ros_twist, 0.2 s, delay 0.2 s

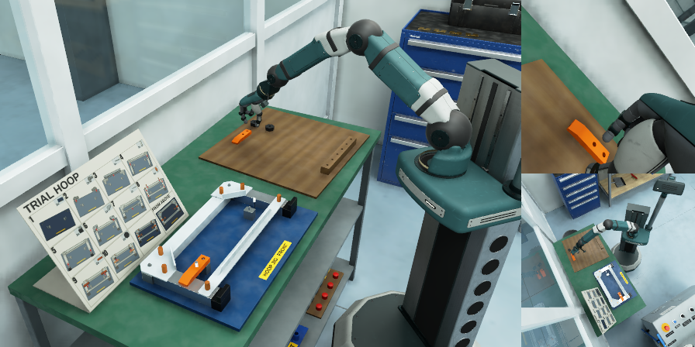R 423 -594 921, -10 -9 -99, 66 -76 0, 20, tips 15 22 124, 15 71 126, 7 44 74. Base. Camera 896 926 1746, -27 -79 -55, -95 31 1

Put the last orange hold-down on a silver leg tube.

twist: {linear: {x: 0.039, y: -0.107, z: -0.001}, angular: {x: 0.00, y: 0.00, z: 0.00}}
gripper: {position: 0.020}
thumb: {thumb_x: 0.000, thumb_y: 0.000, thumb_z: 0.000}
index: {index_x: 0.000, index_y: 0.000, index_z: 0.000}
middle: {middle_x: 0.000, middle_y: 0.000, middle_z: 0.000}
cmd_vel: {linear: {x: 0.000, y: 0.000}, angular: {z: 0.00}}
